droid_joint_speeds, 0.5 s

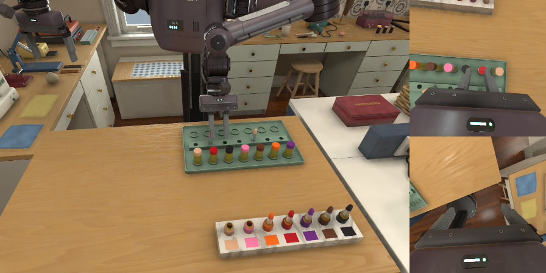R joints -16 140 24 106 -73 45 132, 445 -323 1184, 0 0 -100, 0 -100 0, 110. L joints 109 42 -116 123 -74 -24 5, 485 188 993, 46 14 -87, 29 -96 0, 31. Torso joints 771. Base. Camera 1072 242 1500, -74 -13 -66, -18 98 1

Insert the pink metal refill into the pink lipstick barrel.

[0.00, 0.00, 0.00, 0.00, 0.00, 0.00, 0.00, 0.00, 0.16, -0.33, -0.19, 0.24, 0.02, 0.03, 0.54, 0.72, 0.000, 0.000, 0.000, 0.000]
